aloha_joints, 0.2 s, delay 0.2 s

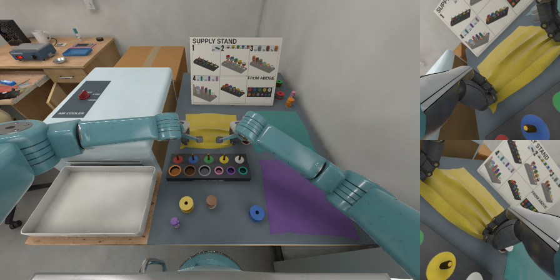R joints 50 21 -56 97 16 -82 55, 548 -96 18, 1 0 -100, 100 0 1, 0, tips 16 45 122, 23 54 125, 4 54 124. L joints 78 29 -94 97 34 -69 81, 548 100 18, 0 0 -100, -100 0 0, 0, tips 17 -43 122, 21 -55 125, 4 -51 123. Torso joints 310. Base. Head 0 50. Camera 144 0 520, 64 0 -77, 0 -100 0
[1.359, 0.507, -1.643, 1.691, 0.593, -1.208, 1.411, 0.00, 0.017, -0.043, 0.122, 0.021, -0.055, 0.125, 0.004, -0.051, 0.123, 0.871, 0.374, -0.982, 1.686, 0.287, -1.430, 0.957, 0.00, 0.016, 0.045, 0.122, 0.023, 0.054, 0.125, 0.004, 0.054, 0.124, 0.310, 0.000, 0.000, 0.000, 0.002, 0.879]

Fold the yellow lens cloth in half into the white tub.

[1.399, 0.512, -1.650, 1.709, 0.627, -1.222, 1.411, 0.00, 0.018, -0.061, 0.114, 0.020, -0.039, 0.118, 0.005, -0.046, 0.121, 0.895, 0.373, -0.971, 1.702, 0.308, -1.464, 0.949, 0.00, 0.018, 0.063, 0.114, 0.020, 0.039, 0.118, 0.004, 0.048, 0.121, 0.310, 0.000, 0.000, 0.000, 0.000, 0.879]
